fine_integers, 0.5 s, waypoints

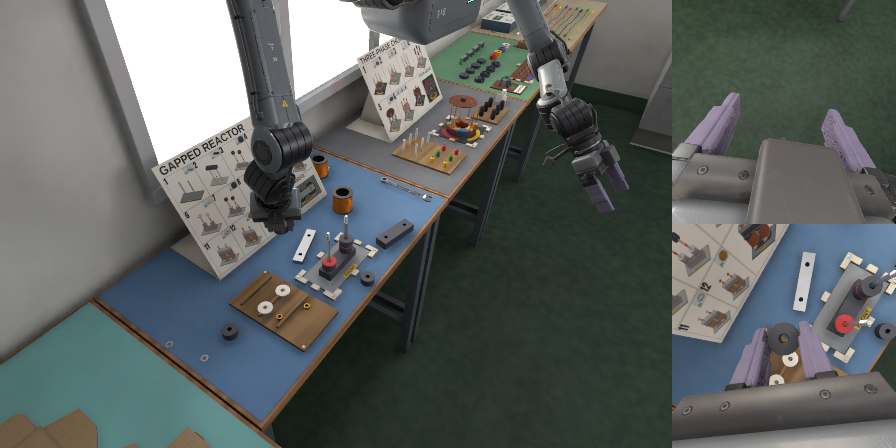R 71 -583 176, -33 30 -89, 67 74 0, 33. L 563 0 175, 71 1 -71, 0 -100 0, 94. Base. Camera 647 -1016 799, -52 54 -66, 73 68 -1
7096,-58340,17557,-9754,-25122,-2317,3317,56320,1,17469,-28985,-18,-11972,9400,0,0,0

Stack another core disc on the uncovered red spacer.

13509,-51030,17696,-11704,-24176,-2934,2706,56308,11,17482,-28992,-14,-11970,9400,5,1,0
